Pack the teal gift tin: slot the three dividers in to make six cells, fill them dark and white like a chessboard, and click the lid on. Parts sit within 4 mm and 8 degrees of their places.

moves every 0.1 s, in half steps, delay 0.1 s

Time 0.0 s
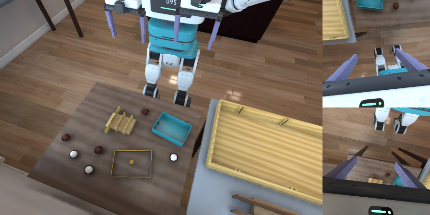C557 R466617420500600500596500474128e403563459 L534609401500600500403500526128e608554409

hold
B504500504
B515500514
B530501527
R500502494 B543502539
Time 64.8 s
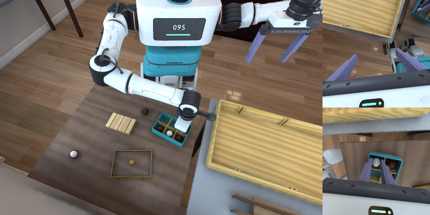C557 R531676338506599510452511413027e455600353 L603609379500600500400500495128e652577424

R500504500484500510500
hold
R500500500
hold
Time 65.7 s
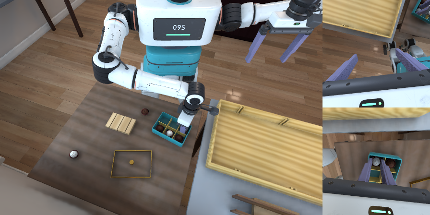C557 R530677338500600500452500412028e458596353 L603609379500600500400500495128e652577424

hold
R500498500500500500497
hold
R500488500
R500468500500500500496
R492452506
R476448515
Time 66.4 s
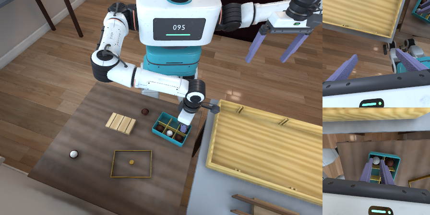C557 R530671338500600500452500412024e457593353 L603609379500600500400500495128e652577424

R451458527
R427476538
R413492547
R408500551
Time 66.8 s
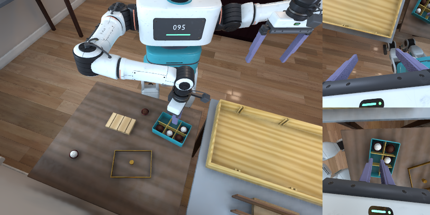C557 R516665346500600499452500412024e441589355 L603609379500600500400500495128e652577424

R408502551
R406502551
R410504549
R417510545e421496544
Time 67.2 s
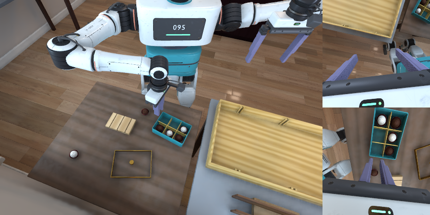C557 R496665356501600499452500412024e421589363 L603609379500600500400500495128e652577424

R431518538e435500540
R449526526e453512531
R469530517
R486524508
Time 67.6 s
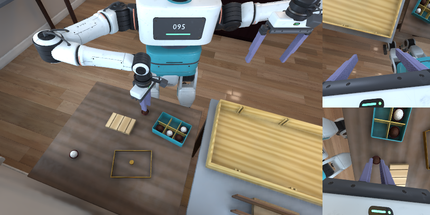C557 R484670363500600500452500412024e410591370 L603609379500600500400500495128e652577424

R496516502
hold
hold
hold
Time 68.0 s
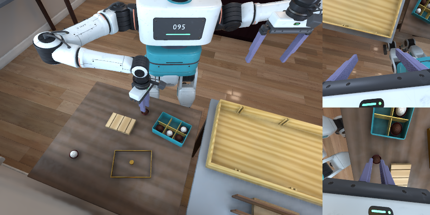C557 R484672363500600500452500412024e410592370 L603609379500600500400500495128e652577424

R500508500500500500510
R500518500
R500526500
R500528498
R500526498
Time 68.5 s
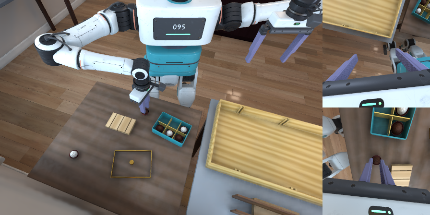C557 R484676363500600500452500412030e410595369 L603609379500600500400500495128e652577424

R500520500
hold
R500502500
hold
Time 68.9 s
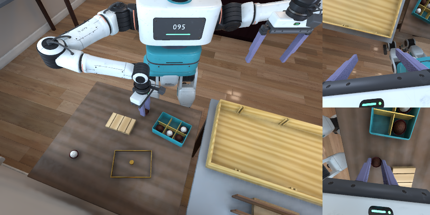C557 R484680363500600500452500412034e411596369 L603609379500600500400500495128e652576424

hold
R500500500500500500497
hold
R500500500500500500496
R500500500500500500497
hold
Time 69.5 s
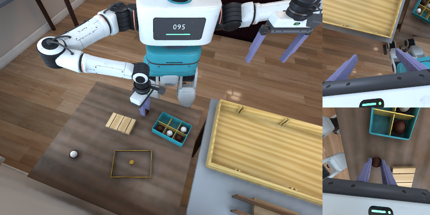C557 R484680363500600500452500412028e410596369 L603609379500600500400500495128e652577424

R500500500500500500497
hold
hold
R500494500
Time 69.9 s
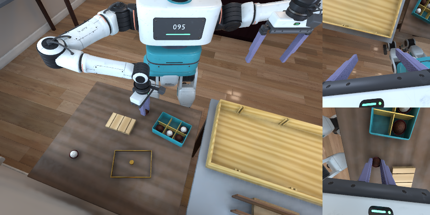C557 R484680363500600500452500412027e410596369 L603609379500600500400500495128e652577424

R500482500
R504462498502500498497
R512440494506500496496
R535438483510500494508
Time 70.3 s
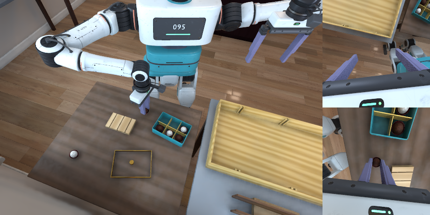C557 R484674362501600501452502412025e410593370 L603609379500600500400500495128e652577424

R563454470514500494500
R583474458516500492508e571492454
R591490453514500490500e575500456
R589498453512500490500
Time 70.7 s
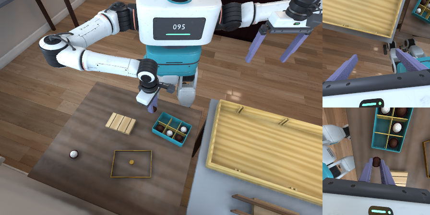C557 R496665357505599511452512413025e419591363 L603609379500600500400500495128e652576424

R583502457512500490500
R573504462510500492500
R557508470508500494500
R539512481506502494500
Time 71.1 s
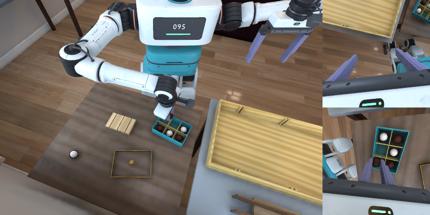C557 R514665347510597521454524415025e436594356 L603609379500600500400500495128e652576424

R520512489
R508510494500500498500
R502506498
hold
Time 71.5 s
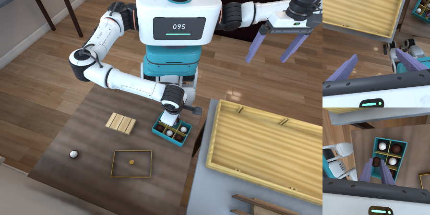C557 R520667345513596524454527416025e441596355 L603609379500600500400500495128e652576424

hold
R498512498
R498526496500502500500
R498530498
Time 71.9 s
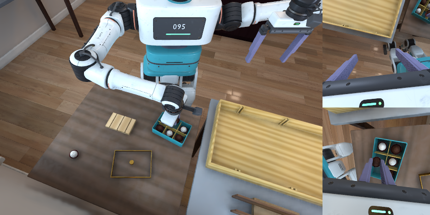C557 R520668344513596524454527415025e441597355 L603609379500600500400500495128e652576424

R500528500
R500518498
R500510498
R498506498498500500500
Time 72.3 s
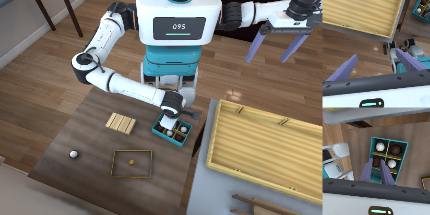C557 R520674344513596524453527416025e441600355 L603609379500600500400500495128e652576424

R498504500494500504500
R500506500484500510500
R500508498476500513500
R500508500472500515500
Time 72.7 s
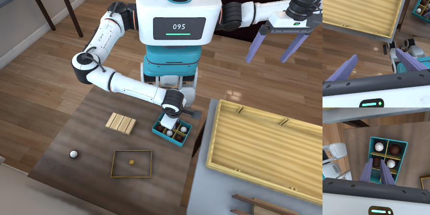C557 R519675344510598518452521415025e442599354 L603609379500600500400500495128e652576424

R500506500474500515500
R500504500484500510500
R500502500494500504500
hold
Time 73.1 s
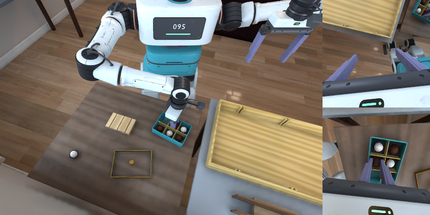C557 R519677344500600500451500413025e446594354 L603609379500600500400500495128e652576424

hold
R500500500500500500510
R500500500500500500504
hold
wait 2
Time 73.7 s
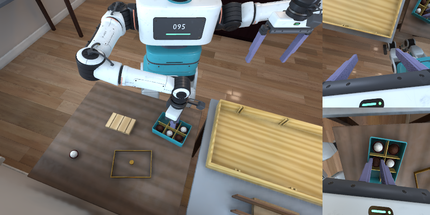C557 R519677344500600500451500413029e446594354 L603609379500600500400500495128e652576424

hold
hold
R502500500500500500497
hold
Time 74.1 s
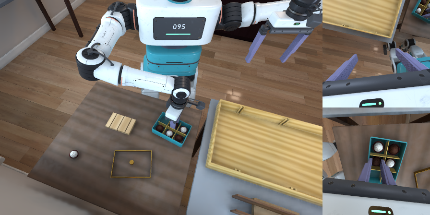C557 R520677344500600500451500413025e447594354 L603609379500600500400500495128e652576424

R500488500
R498468502
R488452498
R472448491
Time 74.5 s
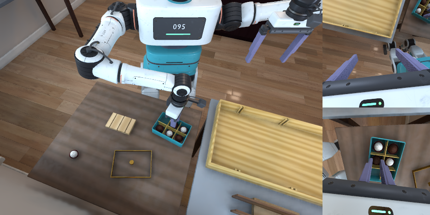C557 R519671343500600499451500413025e445591354 L603609379500600500400500495128e652576424

R447458482
R419478474
R401492469e419490528
R395498467
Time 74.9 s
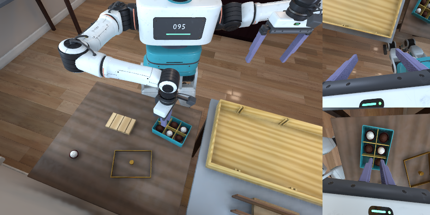C557 R506665339500600499451500413025e435589357 L603609379500600500400500495128e652576424

R397500467
R399502469
R397502469
R397500467
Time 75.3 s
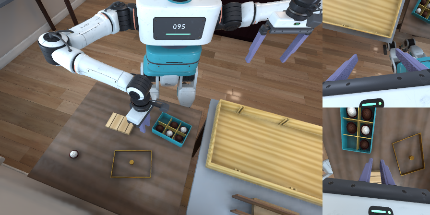C557 R483665332501600500452500413025e418589364 L603609379500600500400500495128e652576424

R397500467
R397500467
R397500467
R397500467e467502533
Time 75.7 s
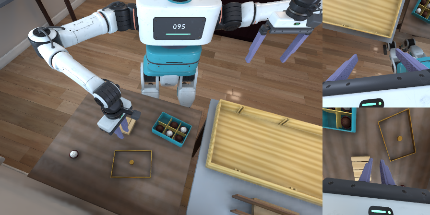C557 R458665324501600500451500413025e403591376 L603609379500600500400500495128e652576424

R399500467e473498529
R399500467
R399500467
R397500467
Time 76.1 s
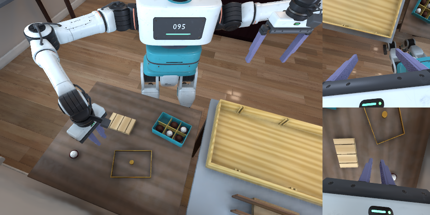C557 R438665317501600500451500413025e399591380 L603609379500600500400500495128e652576424

R401502467
R407506469
R421516476
R443526482
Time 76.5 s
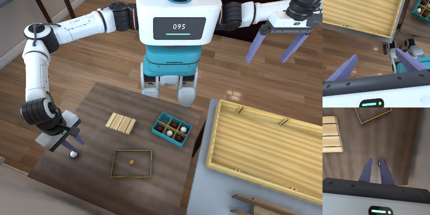C557 R415667310501600500451501413025e397593383 L603609379500600500400500495128e652576424

R464530487
R486526494
R496516498
R500506500
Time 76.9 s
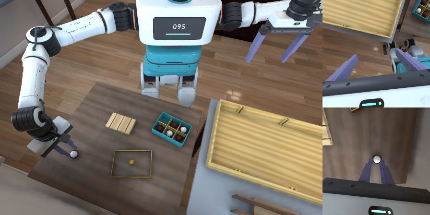C557 R411672308500600500452500413025e397595382 L603609379500600500400500495128e652576424

hold
hold
hold
R500508500500500500509
R498518498
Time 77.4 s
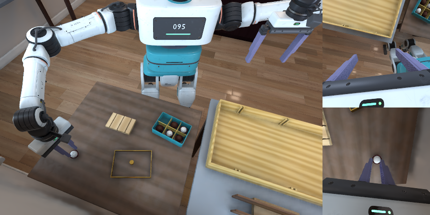C557 R411673308500600500451500413025e397596382 L603609379500600500400500495128e652576424

R498528498
R498528498
R498524498
R500518498
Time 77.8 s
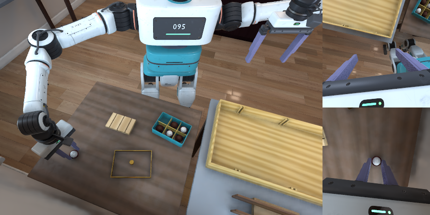C557 R410678308500600500451500413034e398598381 L603609379500600500400500495128e652576424

R500510498
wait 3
R500500500500500500497
R500500500500500500496
hold
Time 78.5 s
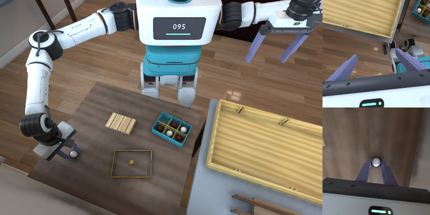C557 R410680308500600500451500413034e398598381 L603609379500600500400500495128e652576424

hold
R500500500500500500497
hold
R500500500500500500497
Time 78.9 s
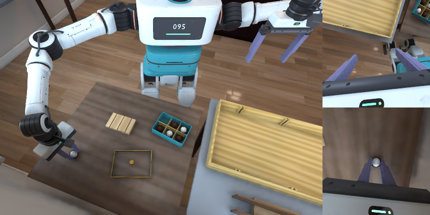C557 R410680308500600500451500413027e398598381 L603609379500600500400500495128e652576424

hold
R500494500
R500480500
R508458502502500500500e500478502 Le500500500
R520436509504500498500e500468502
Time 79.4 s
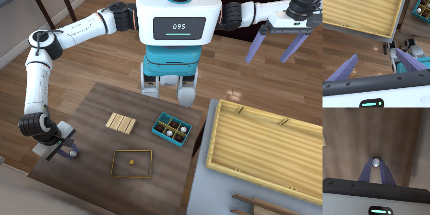C557 R410678308500600500452500413026e398598381 L603609379500600500400500495128e652576424

R543434519506500496500
R573456532506500496500
R595480541508500496500
R601494543508500496500
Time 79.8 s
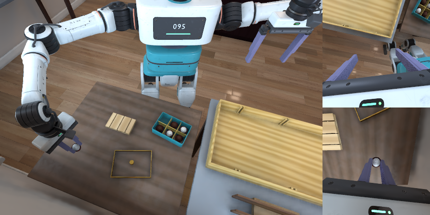C557 R420666312502600503452503413026e398592382 L603609379500600500400500495128e652576424

R603498543508500496500
R603500545508500496500
R605500545508500494500
R605500545508500494500e521494479
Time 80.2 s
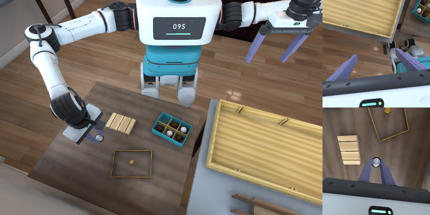C557 R442665321504600508452509413026e400592379 L603609379500600500400500495128e652576424

R605500543508500494500e527492473
R603500543508500494500e531498469
R603500543508500494500e533498469
R603500545506500494500
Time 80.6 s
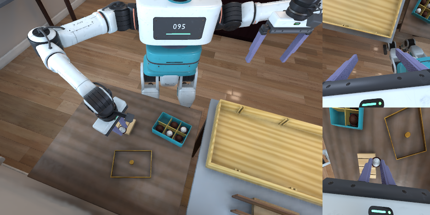C557 R465665331507599514452516414026e406591373 L603609379500600500400500495128e652576424

R603498543506500496500
R603498543508500496500
R601500541508500494500
R597502541506500494500
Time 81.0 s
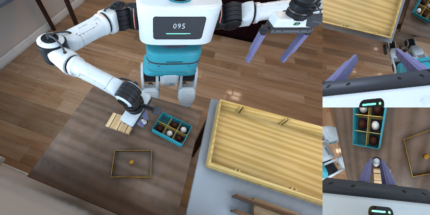C557 R490665342510598520452522415026e419591364 L603609379500600500400500495128e652576424

R585502537506500496500e549502473
R569506530504500496500e543502479
R547510519504500496500e528506487
R524512511e516506492
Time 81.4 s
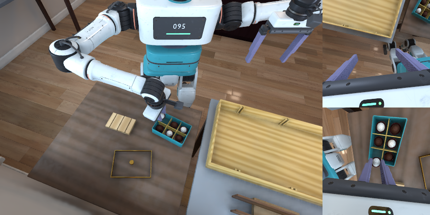C557 R505665349512597523453526416026e427592359 L603609379500600500400500495128e652576424

R510510502
hold
R500502500
hold
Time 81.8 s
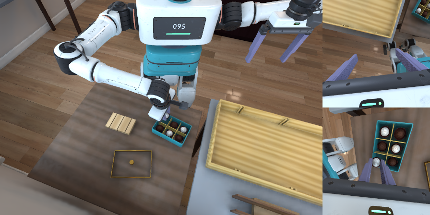C557 R509667350513596524453528416026e430593358 L603609379500600500400500495128e652576424

hold
R498512500
R498524498
R500530498
R500528500
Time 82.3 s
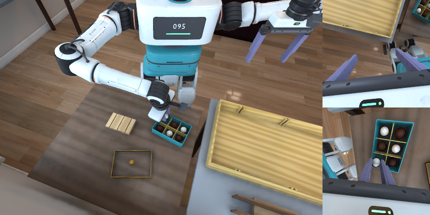C557 R509670350513596524453528416026e429594358 L603609379500600500400500495128e652576424

R498518498
R498508496
R498506496496500500500
R500506498492500504500
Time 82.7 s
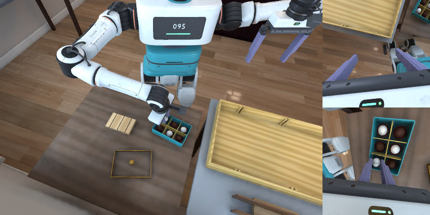C557 R508674349513596524453528416026e430596358 L603609379500600500400500495128e652576424

R500508498484500510500
R500508500476500513500
R500508500472500515500
R500506500474500515500
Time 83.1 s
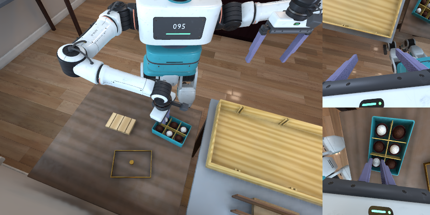C557 R508676349506599510452512413026e433592357 L603609379500600500400500495128e652576424

R500502500484500510500
hold
hold
R500500500
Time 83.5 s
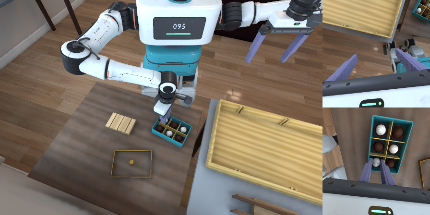C557 R508677349500600500451500413026e436591356 L603609379500600500400500495128e652576424

R500500500500500500503
hold
R500500500
hold
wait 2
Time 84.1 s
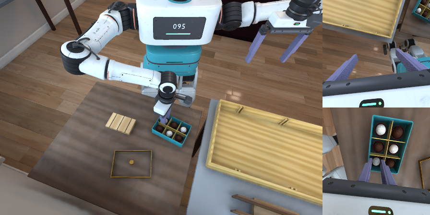C557 R508677349500600500451500413028e436591356 L603609379500600500400500495128e652576424

hold
R500500500500500500497
hold
R500488500
R500468500
R494454494
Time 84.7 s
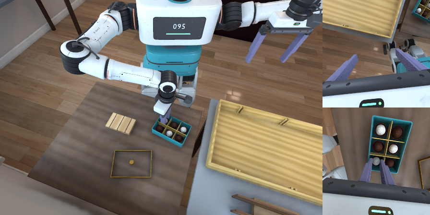C557 R508673349500600500451500413025e435589357 L603609379500600500400500495128e652576424

R487450480
R471458457
R454478437
R444492422
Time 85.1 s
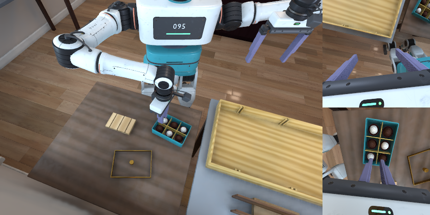C557 R502665341500600500451500413025e430586359 L603609379500600500400500495128e652576424

R442498418e480498509
R443500416e484500508
R443500416
R440502418
